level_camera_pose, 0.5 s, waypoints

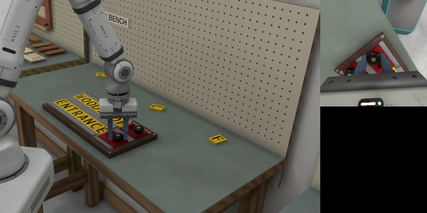R -99 604 1025, 0 100 0, -99 0 -17, 34. Base. Camera 651, 2 43 90, 100 -6 0
R475651506500600500401500483034 B500500500

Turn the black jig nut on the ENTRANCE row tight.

R476651506500600500426500568049
